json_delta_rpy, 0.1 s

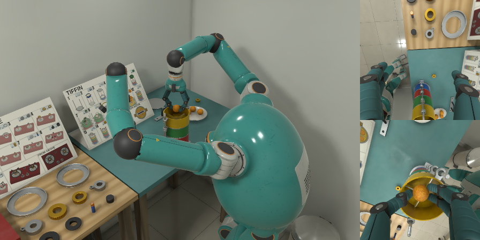R 379 -103 1087, -1 0 -100, -98 -19 1, 28, tips 0 -22 145, 12 22 146, -12 22 146. L 463 203 1149, 1 0 -100, 90 -43 1, 126, tips 0 75 146, 12 -74 147, -12 -74 147. Base. Camera -191 1120 1945, 34 -75 -57, -91 -41 0

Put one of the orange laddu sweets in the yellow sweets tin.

{"right": {"position": {"x": 0.2, "y": -0.8, "z": -3.5}, "grip": 0.10, "index": {"index_x": 0.0, "index_y": 1.4, "index_z": -0.3}}}
